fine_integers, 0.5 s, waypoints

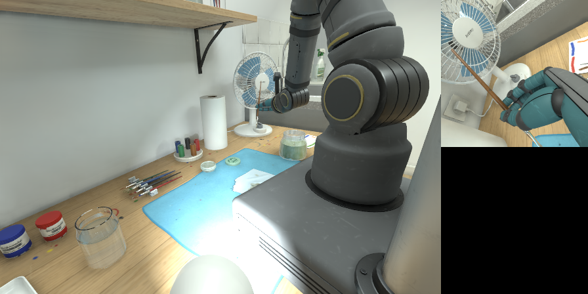R 484 -220 957, 96 19 -20, 11 -93 -36, 3, tips 13 32 104, 20 48 105, 6 47 106. Base. Camera -58 366 1128, 75 -54 -39, -60 -80 -6
48433,-21976,95689,-21861,1937,-17117,286,1276,3196,10440,2017,4768,10530,572,4716,10573,0,0,0

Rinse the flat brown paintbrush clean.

40687,-30092,96715,-23065,804,-17367,0,1304,3763,10261,1956,4466,10430,548,4458,10465,6,-3,0
